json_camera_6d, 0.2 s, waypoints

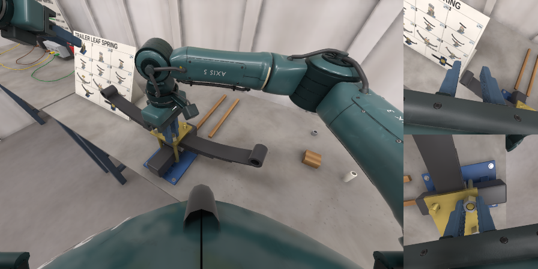R -84 3 441, 0 67 74, -48 65 -59, 19. L -335 -235 389, 14 -11 98, 98 14 -12, 32. Base. Head 0 48. Camera 483, 0 -67 -74
{"right": {"position": [-0.084, 0.003, 0.441], "rotation": [0.879, 0.354, -0.320, -0.477, 0.651, -0.590], "gripper": 0.019}, "left": {"position": [-0.335, -0.235, 0.389], "rotation": [0.119, -0.984, -0.130, 0.983, 0.135, -0.124], "gripper": 0.032}, "base": [0.000, 0.000, 0.000], "head": [-0.001, 0.839]}

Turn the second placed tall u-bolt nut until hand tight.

{"right": {"position": [-0.083, 0.002, 0.442], "rotation": [0.573, 0.608, -0.549, -0.819, 0.424, -0.386], "gripper": 0.000}, "left": {"position": [-0.335, -0.235, 0.389], "rotation": [0.119, -0.984, -0.130, 0.983, 0.135, -0.124], "gripper": 0.032}, "base": [0.000, 0.000, 0.000], "head": [-0.002, 0.836]}
